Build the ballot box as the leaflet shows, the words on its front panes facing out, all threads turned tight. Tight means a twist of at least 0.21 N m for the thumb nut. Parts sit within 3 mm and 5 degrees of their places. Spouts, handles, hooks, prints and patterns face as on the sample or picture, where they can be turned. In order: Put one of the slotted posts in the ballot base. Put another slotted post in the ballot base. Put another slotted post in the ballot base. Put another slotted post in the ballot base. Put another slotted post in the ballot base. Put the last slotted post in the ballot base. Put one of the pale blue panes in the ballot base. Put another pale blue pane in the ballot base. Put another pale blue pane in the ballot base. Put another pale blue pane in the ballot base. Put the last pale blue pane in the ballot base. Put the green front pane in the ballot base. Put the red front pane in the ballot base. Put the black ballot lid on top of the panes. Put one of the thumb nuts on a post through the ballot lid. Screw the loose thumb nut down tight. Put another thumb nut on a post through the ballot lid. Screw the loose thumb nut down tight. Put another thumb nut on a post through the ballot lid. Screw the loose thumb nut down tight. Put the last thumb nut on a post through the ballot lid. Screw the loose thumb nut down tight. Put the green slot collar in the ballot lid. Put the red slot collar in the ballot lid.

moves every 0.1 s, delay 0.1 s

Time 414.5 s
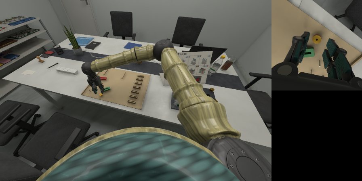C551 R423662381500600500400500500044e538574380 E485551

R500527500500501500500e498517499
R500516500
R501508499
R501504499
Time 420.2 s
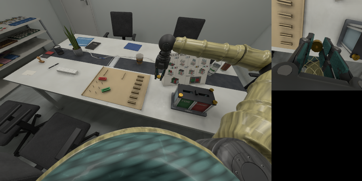C551 R547619380500600500595500467024e657567328 E485551

R538499499500482500500
R537499499500482500500
R538500500500481499500
R539500500500481499500
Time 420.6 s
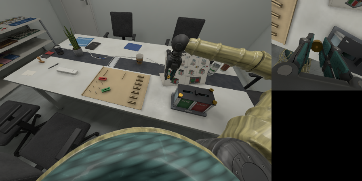C551 R564619380500600501600500496024e666569314 E485551

R542499500500483500500
R544499500501486500500
R539504499501491500500
R528509499500496499500
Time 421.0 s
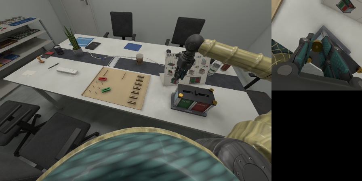C551 R583619380499600501598500519024e673572299 E485551

R515512500
R506512500
R501507500
hold
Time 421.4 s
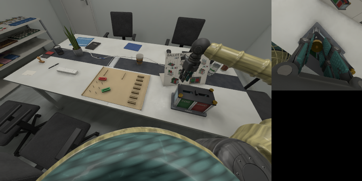C551 R589625380500600501598499521024e674573295 E485551

hold
hold
R499499499500499500500
R499501499e500508499
R499506499
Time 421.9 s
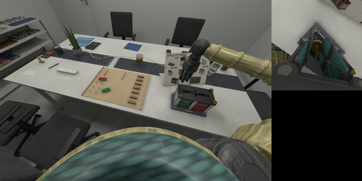C551 R589624380500600501598499522024e674574295 E485551

R499511499500500501500
R498516499
R497518499
R498515499
